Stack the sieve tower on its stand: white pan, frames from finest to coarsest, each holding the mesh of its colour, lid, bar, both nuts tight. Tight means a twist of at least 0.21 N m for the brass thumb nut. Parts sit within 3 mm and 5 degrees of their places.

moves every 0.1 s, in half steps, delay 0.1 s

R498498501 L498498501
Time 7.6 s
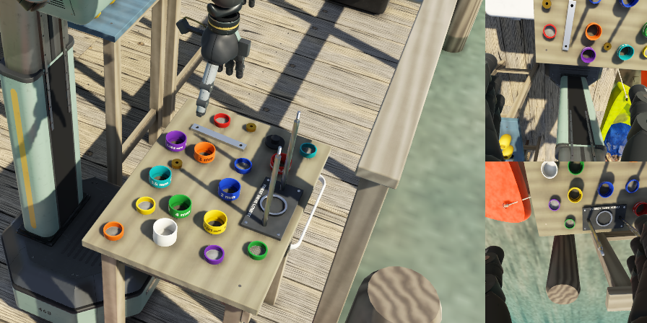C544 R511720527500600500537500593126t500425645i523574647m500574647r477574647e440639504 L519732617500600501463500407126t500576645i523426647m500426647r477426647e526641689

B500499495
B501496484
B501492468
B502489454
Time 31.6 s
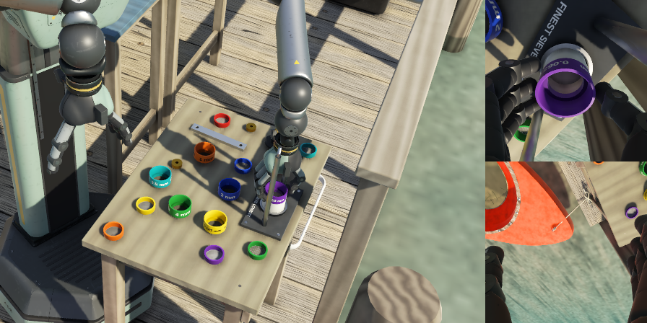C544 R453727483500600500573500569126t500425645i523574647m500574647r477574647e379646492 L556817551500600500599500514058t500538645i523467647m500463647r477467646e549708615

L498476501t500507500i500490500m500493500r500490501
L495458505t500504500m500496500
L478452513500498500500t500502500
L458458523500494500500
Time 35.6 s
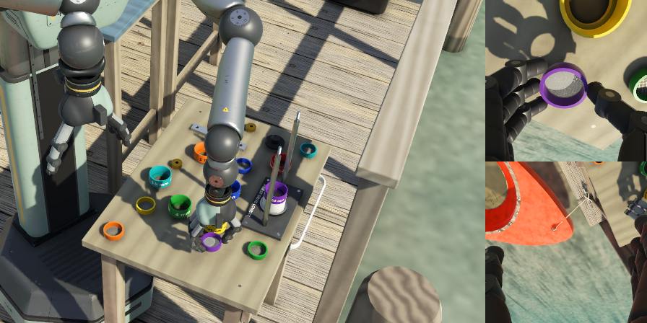C544 R453727482500600500573500569126t500425645i523574647m500574647r477574647e379646492 L516823512500600500599500514044t500530644i523473646m500467647r477474646e522716578

L499456590500496502500t500499500m500504499
L513468593501496502500t500499500
L523476592502496500500
L533480588500496500500m500505499e546482577
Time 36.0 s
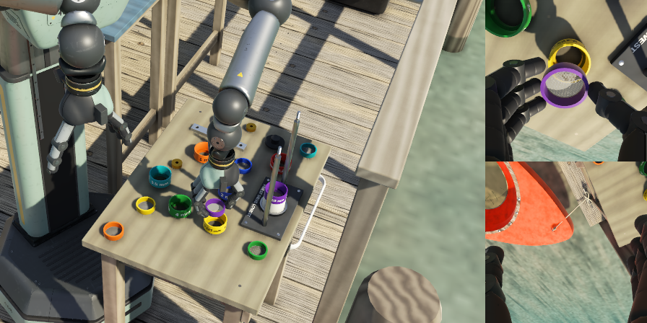C544 R453727483500600500573500569126t500425645i523574647m500574647r477574647e379646492 L518812533500600500599500517045t500531645i523471646m500468647r477472646e538710594

L544480584500496502500t500497499i500501500e541476578
L555480581501494502500e535482578
R499498504 L563482570502494500500r500501500e527484570
L574486550e518488556
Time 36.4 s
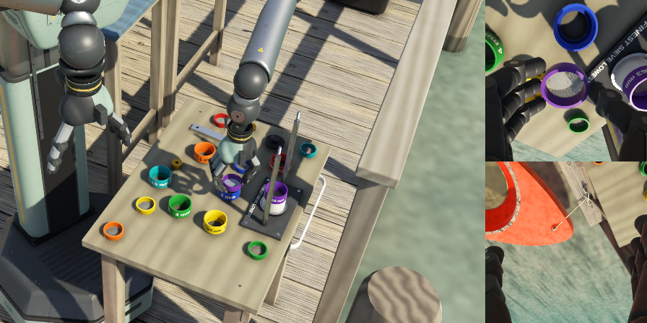C544 R453727483500600500573500569126t500425645i523574647m500574647r477574647e379646492 L527808549500600499598500520045t500531645i523472646m500468647r477472646e548706613

L583490532e511492540
L585492506502504500500e502492509
L581494486502508500500e495494485
L565496476500510498500e492494471
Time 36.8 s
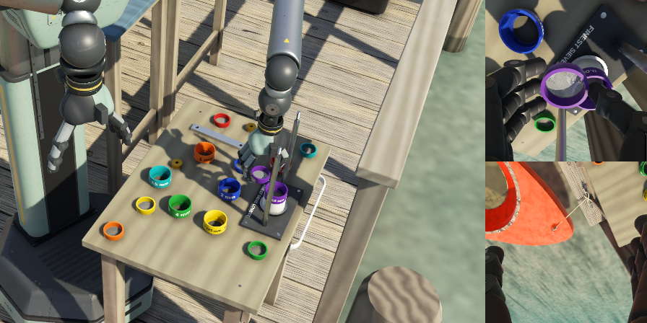C544 R453727483500600500573500569126t500425645i523574647m500574647r477574647e379646492 L547806555499600500598501520045t500531645i523472646m500468647r477473646e551703622

L542498477500510498500
L520498486
L505498497498502500500
hold
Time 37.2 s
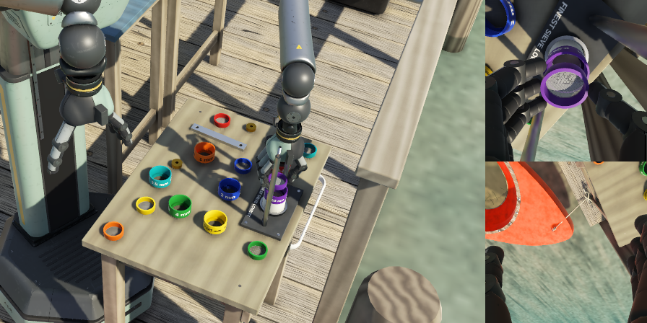C544 R453727483500600500573500569126t500425645i523574647m500574647r477574647e379646492 L556806550500600500599500514045t500531645i523472646m500468647r477473646e550702617

hold
L500510502
L501522502
L501524502
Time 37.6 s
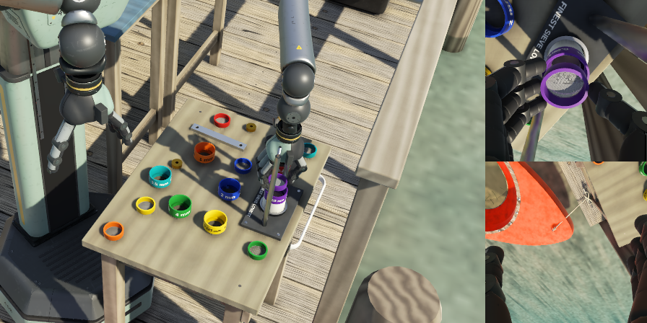C544 R453727483500600500573500569126t500425645i523574647m500574647r477574647e379646492 L556808551500600500599500514045t500531645i523472646m500468647r477473646e550703617

L500520502
L498512501
L498508501
L500504502
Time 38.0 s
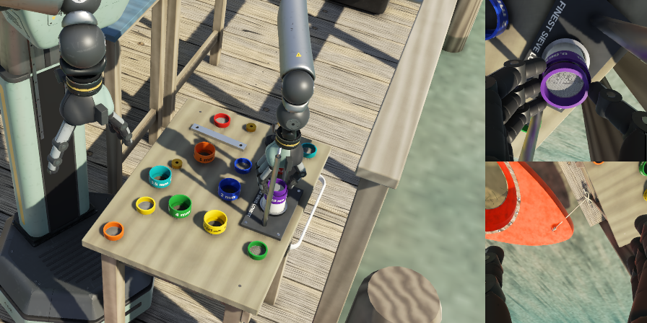C544 R453727483500600500573500569126t500425645i523574647m500574647r477574647e379646492 L556812550500600500599500514045t500531645i523472646m500468647r477473646e549705616

hold
hold
hold
L498500501500504500500t500498500m500503500
L498500501500506500500t500499500m500501500
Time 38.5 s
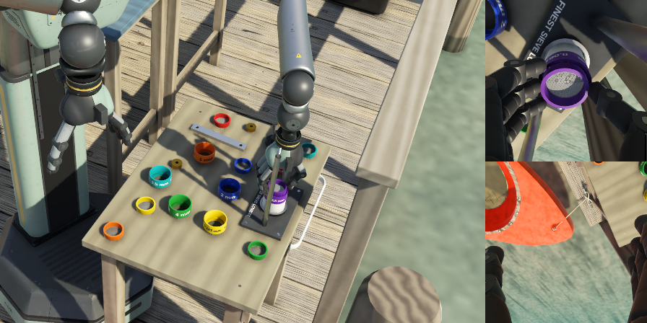C544 R453727483500600500573500569126t500425645i523574647m500574647r477574647e379646492 L556812550500600500599500514045t500531645i523472646m500468646r477473646e549706616

Lt500501500m500499500
Li500499500r500499500
Lt500501500i500498500m500499500r500498500
Lt500501500m500499500
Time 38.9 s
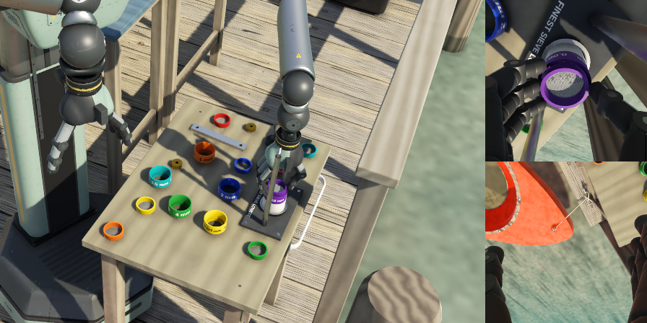C544 R453727483500600500573500569126t500425645i523574647m500574647r477574647e379646492 L556812550499600500599501511047t500532645i523472646m500467646r477472646e549706616

Lt500503500i500496500m500496500r500496500
L497498503t500507500i500492500m500492500r500492500
L494484507t500510500i500489500m500487500r500489500
L485470511500498498500t500512500i500488500m500489500r500487500
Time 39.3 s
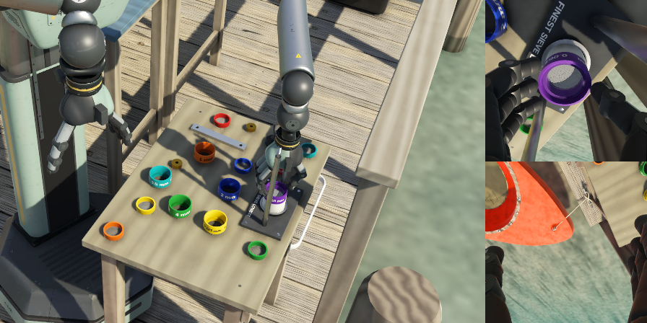C544 R453727483500600500573500569126t500425645i523574647m500574647r477574647e379646492 L556812551499600500599501511053t500535645i523468646m500464646r477468646e549706616

L462470520500494498500t500512500i500488500m500490500r500488500
L438480528500494500500m500495500
L417492519500502502500m500498500
L402502506500508500500r500498500
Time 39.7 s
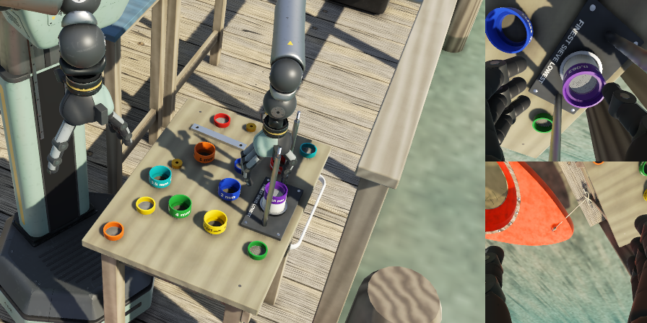C544 R453727483500600500573500569126t500425645i523574647m500574647r477574647e379646492 L546807555500600500599500514079t500548645i523453646m500451647r477454646e551703622

L398512496500508500500m500501500e491510467
L408520489
L424526472
L440530451500498500500
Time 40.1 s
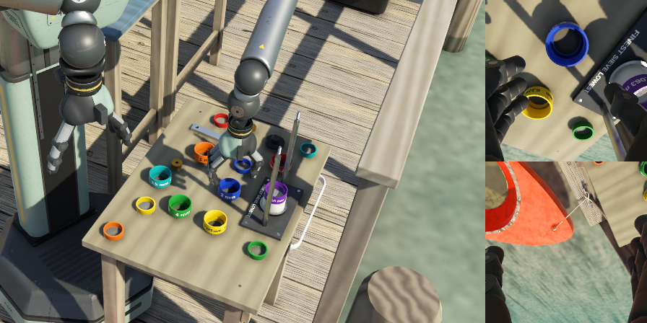C544 R453727483500600500573500569126t500425645i523574647m500574647r477574647e379646492 L525811554500600500600500510079t500549645i523452646m500452647r477453646e549705617

L462530427500496500500
L477530416500494500500
L491522424
L499514442
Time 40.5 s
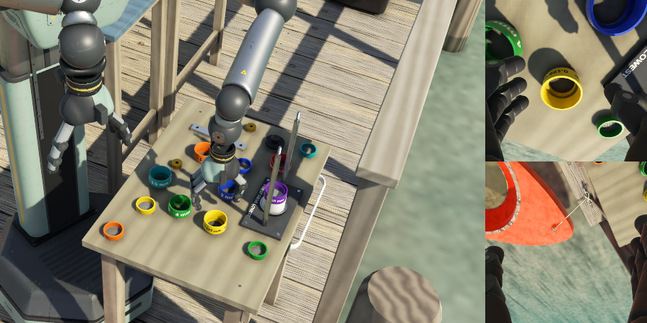C544 R453727483500600500573500569126t500425645i523574647m500574647r477574647e379646492 L517818538500600500599500513079t500549645i523452646m500452647r477453646e542712601

L503504470
hold
L501498504
hold
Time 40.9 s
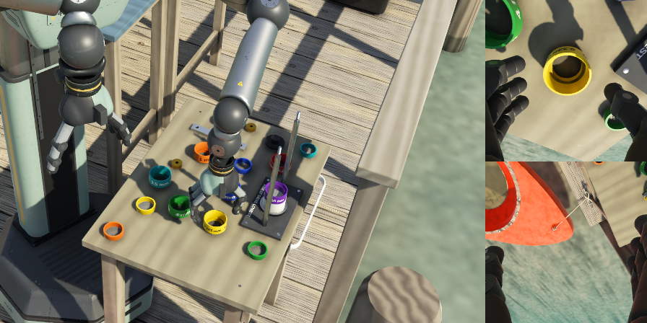C544 R453727483500600500573500569126t500425645i523574647m500574647r477574647e379646492 L518819532500600500599500513079t500549645i523452646m500452647r477453646e537713594

hold
hold
L499516504t500497500i500504500m500504500r500504500
L501530504t500493500i500508500m500507500r500508500
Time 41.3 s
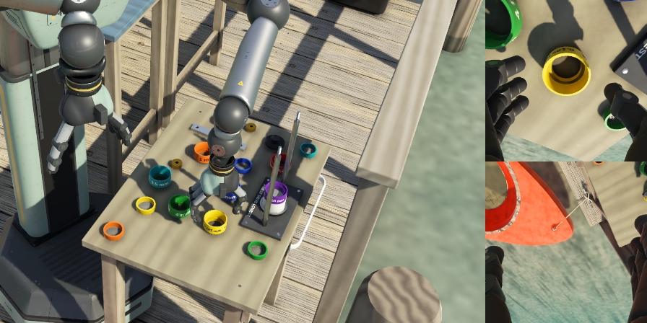C544 R453727483500600500573500569126t500425645i523574647m500574647r477574647e379646492 L518819532500600500599500513079t500549645i523452646m500452647r477453646e538713595

L501532504t500490500i500511500m500510500r500510500
L500526502t500490500i500511500m500511500r500510500
L497522503t500496500i500505500m500505500r500505500
L500514502t500496500i500504500m500505500r500504500e494504492
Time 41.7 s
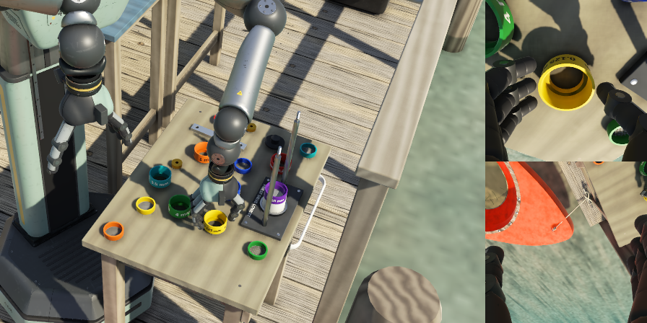C544 R453727483500600500573500569126t500425645i523574647m500574647r477574647e379646492 L518826532500600500599500513059t500540645i523464646m500463647r477463646e536717594

L500506502t500499500i500500501m500501500r500501500
Lt500494499i500503500m500503500r500503500
Lt500497500i500501500m500502500r500501500
Lt500497500r500501500
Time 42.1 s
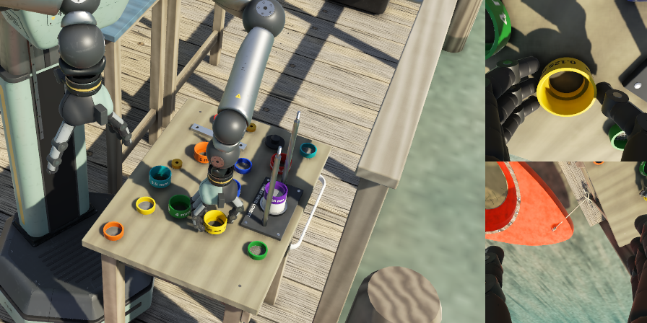C544 R453727483500600500573500569126t500425645i523574647m500574647r477574647e379646492 L518828532500600500599500513055t500537645i523466646m500465647r477466646e536718593

Lt500494499i500503499m500505499r500503499
L501496504t500490498i500505499m500507499r500505499
L500476510t500492499i500503500m500506499r500503500
L500452518i500503500m500507499r500503500
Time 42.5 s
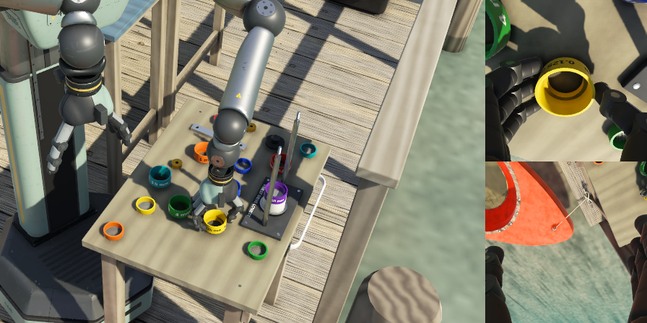C544 R453727483500600500573500569126t500425645i523574647m500574647r477574647e379646492 L518827532500600500599500513053t500535644i523469646m500464647r477469646e536718594

L502436542t500496500i500501501m500506500r500501501
L507432567t500498500i500500501
L516438582t500499500i500498500m500505499r500499500
L528446583t500499500i500498500m500505499
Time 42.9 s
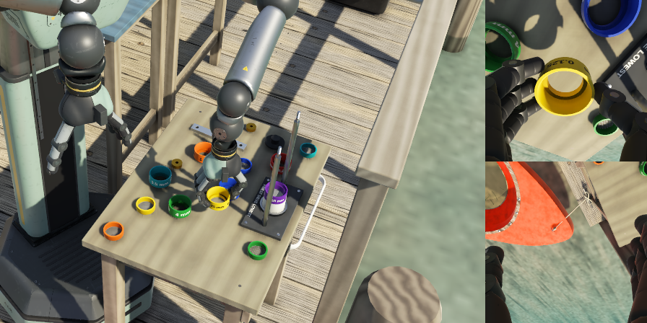C544 R453727483500600500573500569126t500425645i523574647m500574647r477574647e379646492 L519815541501600500599499513053t500535645i523470646m500464647r477469647e543711603

L547456573t500499500m500504499e531468577
L561468555t500499500r500499500e522472565
L579478533502498500500t500499500i500499500m500503500e514480546
L592486511502496500500e506484526
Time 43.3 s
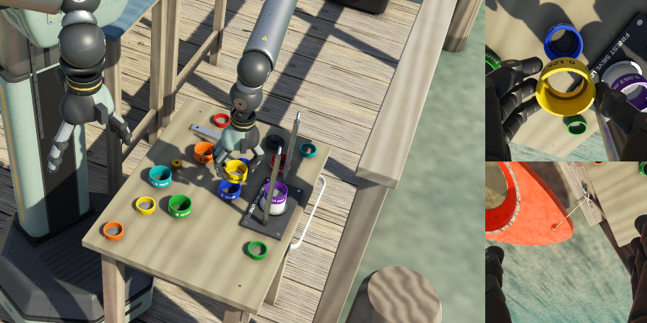C544 R453727483500600500573500569126t500425645i523574647m500574647r477574647e379646492 L531805557500600500599500513054t500536645i523469646m500465647r477468646e550704620

L595492490t500499500
L588494478
L568498475
L547498474500502500500
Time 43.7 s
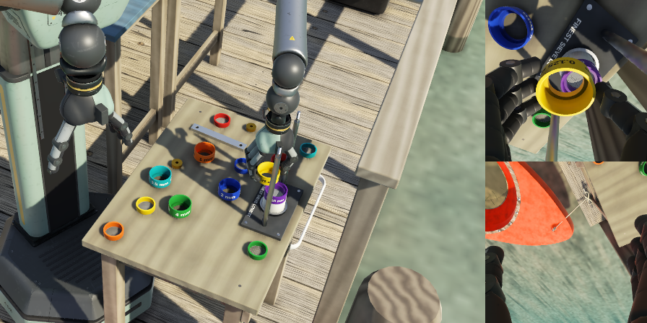C544 R453727483500600500573500569126t500425645i523574647m500574647r477574647e379646492 L551804554500600500599500515054t500537645i523468646m500465647r477468646e551701622

L524498485
hold
L498498501
L498498501499500498500
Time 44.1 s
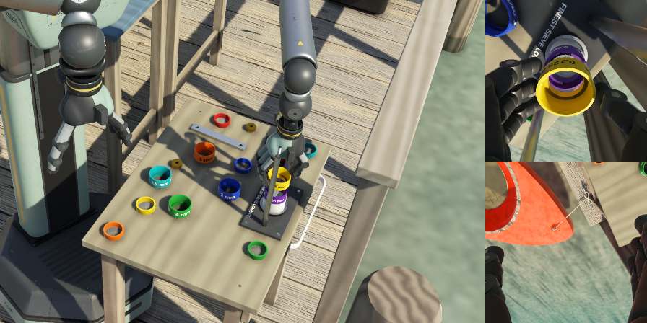C544 R453727483500600500573500569126t500425645i523574647m500574647r477574647e379646492 L556804551499600500599501514054t500537645i523468646m500465647r477468646e550702618

hold
hold
L500510502
L500520502
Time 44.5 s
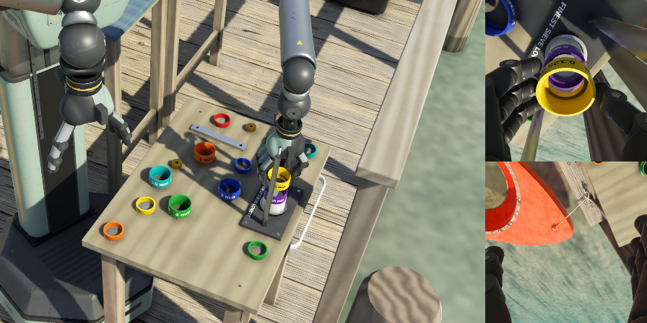C544 R453727483500600500573500569126t500425645i523574647m500574647r477574647e379646492 L556804551500600500599500514054t500537645i523468646m500465647r477468646e550702618

L498522501
L498518501
L498516501
L498512501
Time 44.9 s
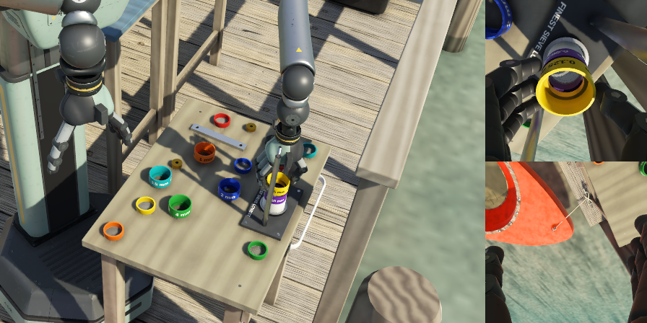C544 R453727483500600500573500569126t500425645i523574647m500574647r477574647e379646492 L556809551500600500599500514054t500537645i523468646m500465647r477468646e550704617

L500506502
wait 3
L500498502t500499500m500501500
Lt500501500m500499500
Li500499500r500499500
Lt500502500i500498500m500499500r500498500
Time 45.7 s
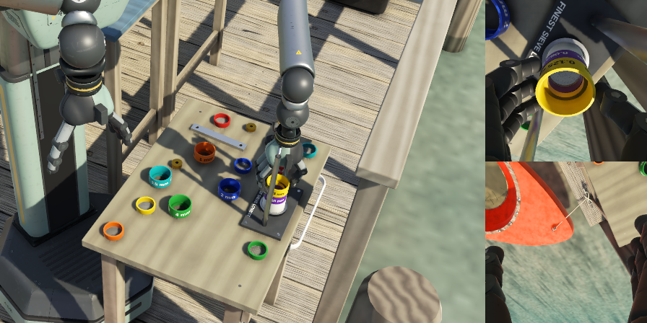C544 R453727483500600500573500569126t500425645i523574647m500574647r477574647e379646492 L556810551500600500599500514056t500537645i523468646m500463647r477468646e549705617

Lt500502500m500499500
Lt500504500i500496500m500497500r500496500
L498494501t500507500i500491500m500493500r500491500
L498476501t500507500i500491500m500493500r500490500
L495458503t500505500i500493500m500496500
L478450513500496500500t500502500
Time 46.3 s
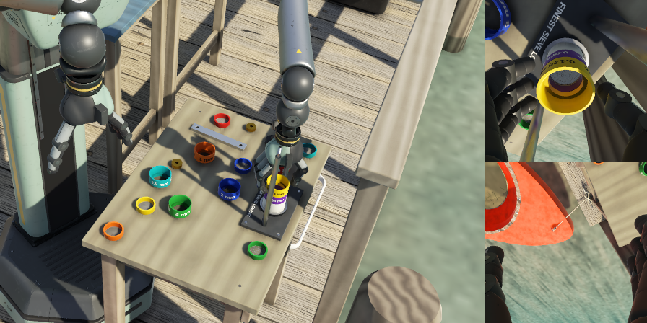C544 R453727483500600500573500569126t500425645i523574647m500574647r477574647e379646492 L556808551500600500599500514067t500543645i523460646m500458647r477460646e550704618

L457456525500494500500e509474521
L436466526500494500500
L419480522
L407498511500502502500
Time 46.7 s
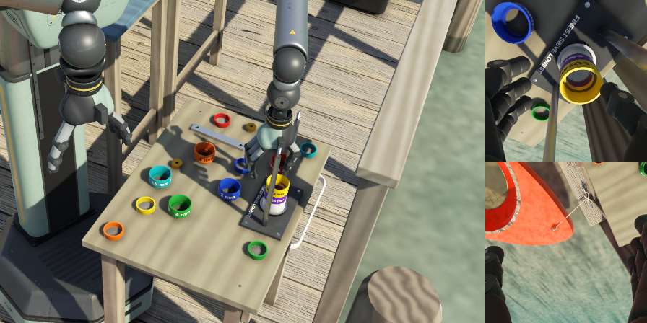C544 R453727483500600500573500569126t500425645i523574647m500574647r477574647e379646492 L550800554501600500599499517070t500545645i523457646m500457647r477457646e551699623

L401514503500506502500
L400526499
L400530497502502500500
L402530495
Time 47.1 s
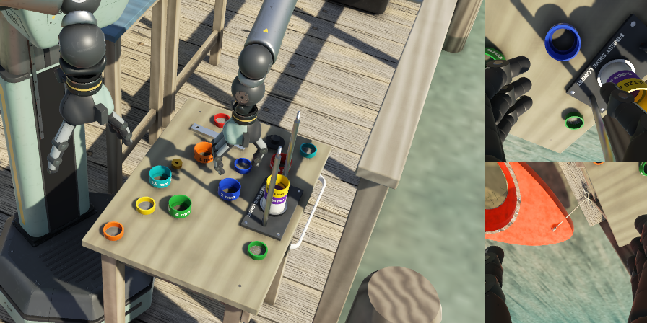C544 R453727483500600500573500569126t500425645i523574647m500574647r477574647e379646492 L526802556500600500599500515070t500545645i523457646m500457647r477457646e551702620

L401530493500498500500e480528446
L403530485498496500500e474520436
L404530479500494500500e465508422
L407528474500494502500e459512422
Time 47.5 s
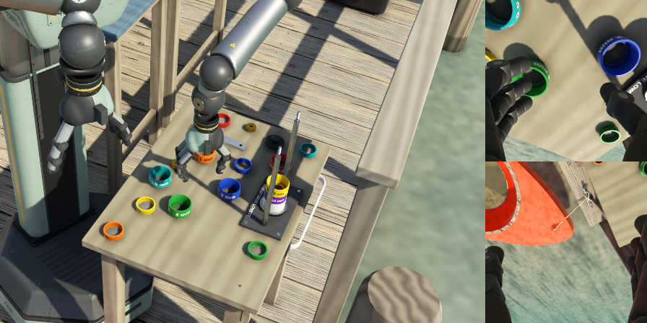C544 R453727483500600500573500569126t500425645i523574647m500574647r477574647e379646492 L507808555500600500599500516070t500545645i523457646m500457647r477457646e546708607

L408528470500496502500e452524425
L409530468500496500500
L417528470498496500500
L432524476
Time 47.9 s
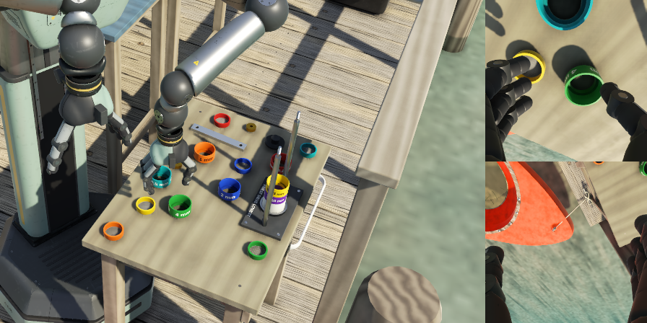C544 R453727483500600500573500569126t500425645i523574647m500574647r477574647e379646492 L484815548500600501598500520070t500545645i523457646m500457647r477457646e535712590

L453518483500498500500
L478508491500498500500
L494502499
hold
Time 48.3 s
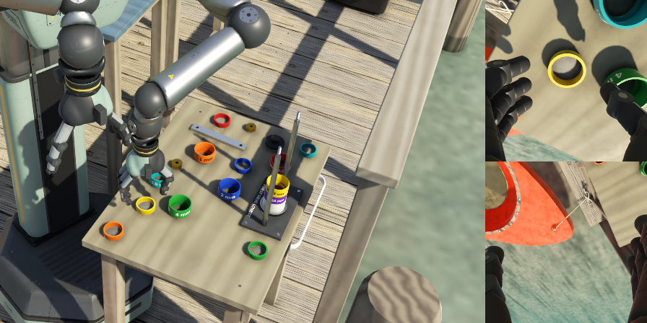C544 R453727483500600500573500569126t500425645i523574647m500574647r477574647e379646492 L473820544500600500598500522070t500545645i523457646m500457647r477457646e527717583

hold
hold
hold
hold
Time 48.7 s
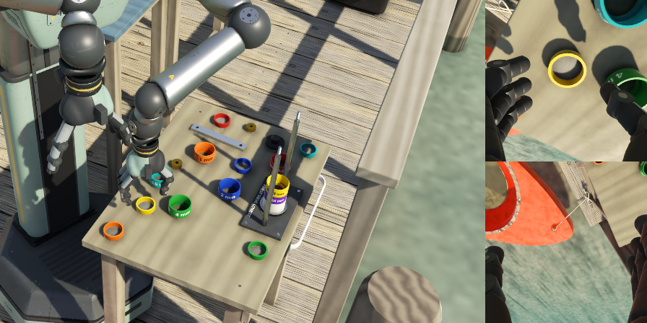C544 R453727483500600500573500569126t500425645i523574647m500574647r477574647e379646492 L473820544500600500598500522070t500545645i523457646m500457647r477457646e527717583

L501498502
hold
hold
hold
L501520504t500497500i500504501m500503500r500504501
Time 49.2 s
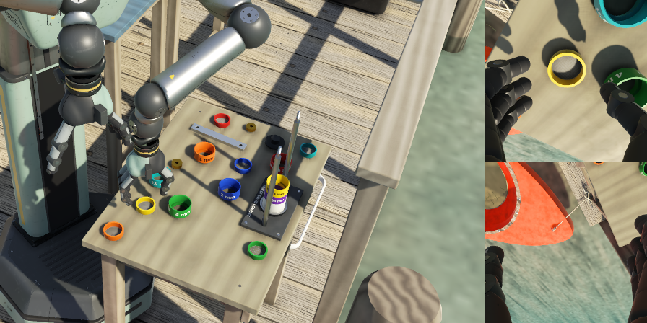C544 R453727483500600500573500569126t500425645i523574647m500574647r477574647e379646492 L474820544500600500598500522070t500545645i523457646m500457647r477457646e527717583

L503540507t500493500i500507501m500507500r500507501
L501540506t500490500i500510500m500510500r500510500
L501530504t500489500i500511500m500511500r500511500
L500518502t500497499i500502499m500502499r500502499
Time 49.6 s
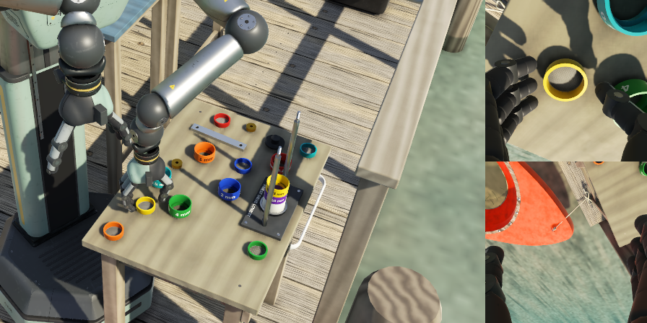C544 R453727483500600500573500569126t500425645i523574647m500574647r477574647e379646492 L474827544500600500598500522056t500538645i523465647m500464647r477464647e526722583

L500514502t500493498i500504499m500504499r500504499
Lt500497500i500503500m500503500r500503500
Lt500498500i500501500m500501500r500501500
Lt500494499i500503500m500503500r500502500
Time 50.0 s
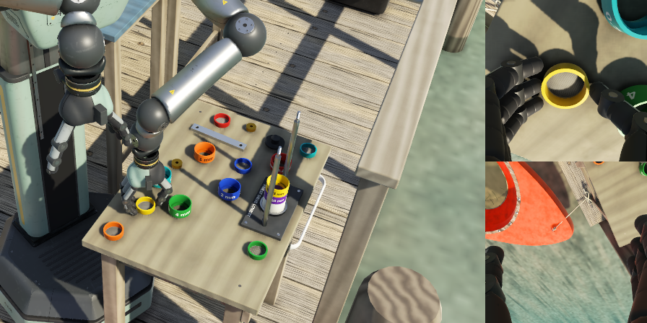C544 R453727483500600500573500569126t500425645i523574647m500574647r477574647e379646492 L474830544500600500598500522047t500533645i523469646m500468646r477469646e525724584

Lt500489498i500505499m500506499r500504499
Lt500489498r500505499
L501496504t500490498i500505499m500509498r500505499
L500478508t500493499i500503500m500509499r500503500
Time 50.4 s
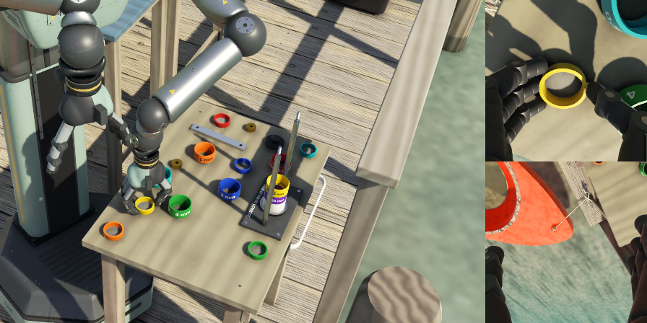C544 R453727483500600500573500569126t500425645i523574647m500574647r477574647e379646492 L474830544500600500598500522044t500529644i523474646m500467647r477473645e525724584

L503456515t500496499i500501500m500508499
L517444525500498500500t500498500i500499501r500500501e529462517
L534440531t500499500i500498501m500506500r500499501e540454530
L558444532t500499500e547454544
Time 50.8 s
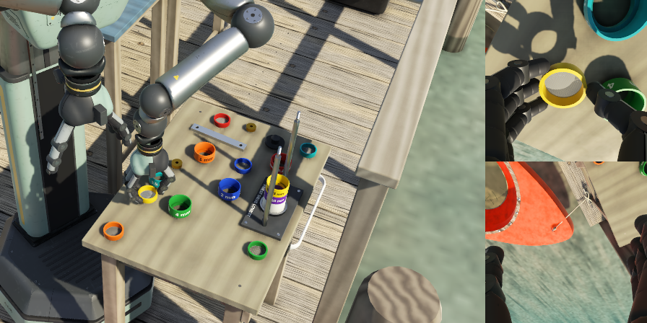C544 R453727483500600500573500569126t500425645i523574647m500574647r477574647e379646492 L475822547500600500597500523045t500529644i523475646m500467647r477474646e529719586

L577452531t500499500i500498500r500499500
L588460527500502500500t500499500m500505499r500499500
L591464526500504500500t500499500i500498500
L595464524t500499500m500504499r500499500
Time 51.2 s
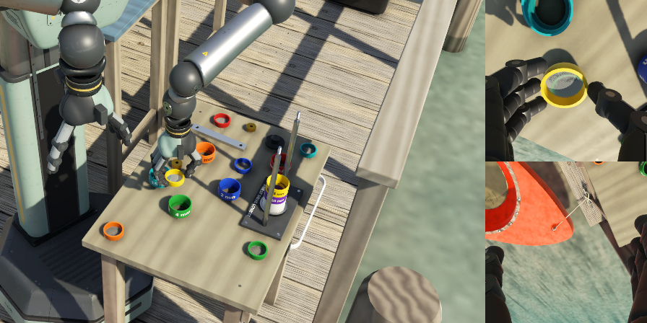C544 R453727483500600500573500569126t500425645i523574647m500574647r477574647e379646492 L494810553500600500598500522045t500531645i523473646m500468647r477473646e540709598

L593468524
L597472523500502500500r500499500e528470566
L596476519e521468558
L598478513502502500500
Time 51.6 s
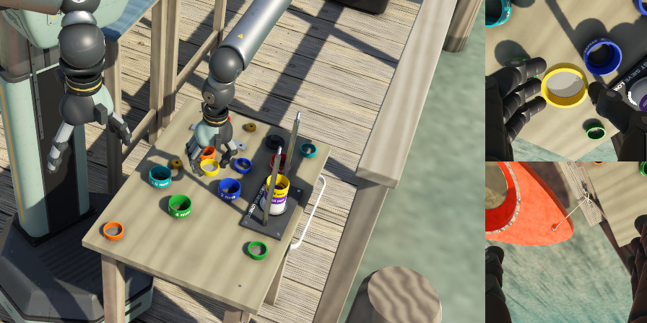C544 R453727483500600500573500569126t500425645i523574647m500574647r477574647e379646492 L512804557500600500598500520046t500532645i523472646m500468647r477472647e549702614

L599480507
L601484499500502498500
L598490492
L592492483500504500500
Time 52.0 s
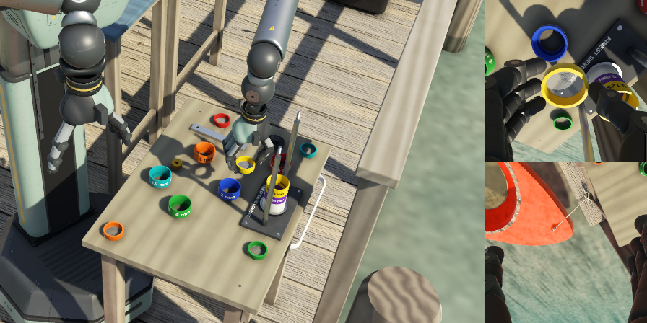C544 R453727483500600500573500569126t500425645i523574647m500574647r477574647e379646492 L537800558500600500598500519046t500532645i523472646m500468647r477472647e551698623

L584494475500506500500
L567496471500506498500
L545498476499506498500
L520498486
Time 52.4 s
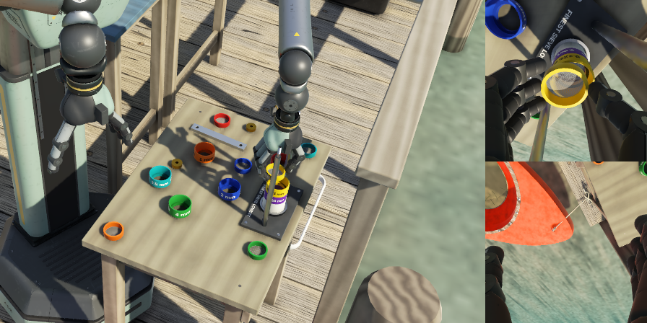C544 R453727483500600500573500569126t500425645i523574647m500574647r477574647e379646492 L554800552499600500599501515046t500532645i523472646m500468647r477472647e550697620

hold
hold
hold
L500498502
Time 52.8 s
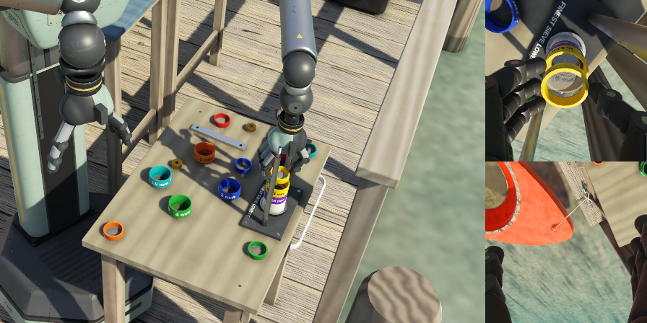C544 R453727483500600500573500569126t500425645i523574647m500574647r477574647e379646492 L556800550500600500599500514046t500532645i523472646m500468647r477472647e550697618

hold
L500504502
L499514504
L501520504
L500520502
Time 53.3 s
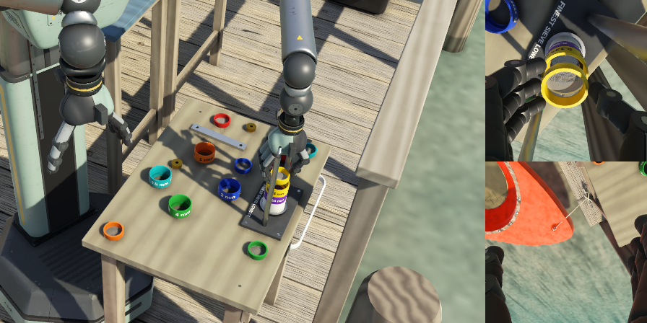C544 R453727483500600500573500569126t500425645i523574647m500574647r477574647e379646492 L556801551500600500599500514046t500532645i523472646m500468647r477472647e550698618

L498516501e496504489
L498512501
L498506501
hold
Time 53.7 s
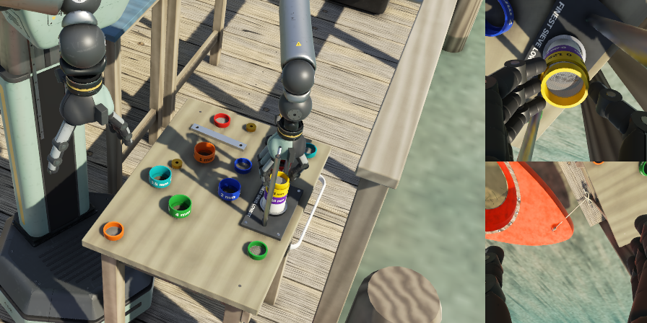C544 R453727483500600500573500569126t500425645i523574647m500574647r477574647e379646492 L556805551500600500599500514046t500532645i523472646m500468647r477472647e550699617

L500498502
hold
hold
hold
L498498501500504500500m500503500
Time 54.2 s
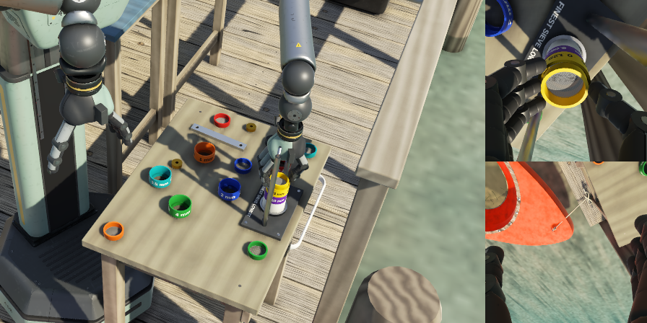C544 R453727483500600500573500569126t500425645i523574647m500574647r477574647e379646492 L556806551500600500599500514046t500532645i523472646m500468647r477472647e550700617

L498498501500506500500t500499500m500501500
Lt500501500m500499500
Li500499500r500499500
Lt500501500i500498500m500499500r500498500
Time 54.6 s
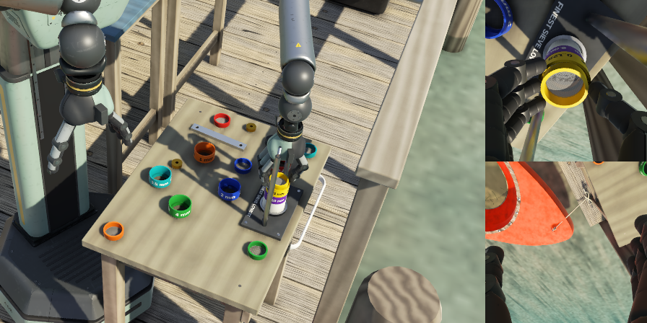C544 R453727483500600500573500569126t500425645i523574647m500574647r477574647e379646492 L556806551500600500599500511047t500532645i523472646m500467647r477472647e550699617

Lt500502500i500498500m500499500r500498500
Lt500503500i500497500m500498500r500497500
L497496503t500506500i500493500m500494500r500493500
L494482507t500509500i500490500m500492500r500490500
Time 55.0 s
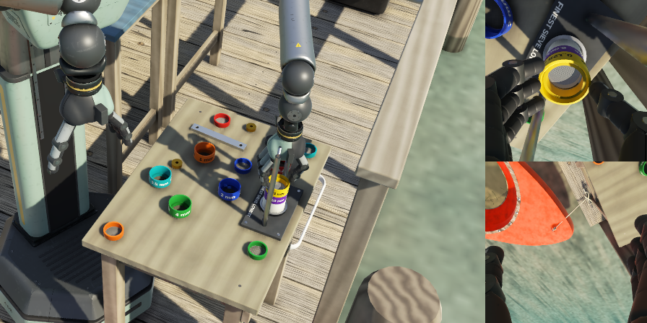C544 R453727483500600500573500569126t500425645i523574647m500574647r477574647e379646492 L556806551500600500599500511050t500534645i523470646m500466647r477469647e550699617

L486466509500502500500t500511500i500488500m500490500r500489500
L462464520t500512499i500488500m500489499r500488500
L441474531500504500500i500491500r500491500
L429492532500510500500t500506500m500496500
